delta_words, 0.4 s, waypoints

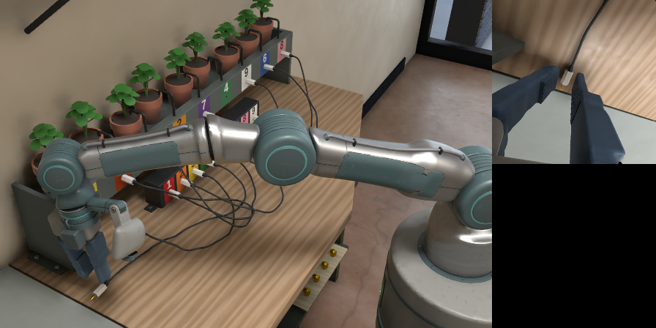R -274 837 802, 14 99 -5, 92 -15 -36, 24. Base. Camera 886, 0 58 81, 100 -1 0

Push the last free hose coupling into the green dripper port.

R right 2 down 13 cw 5 close 4 B500500500
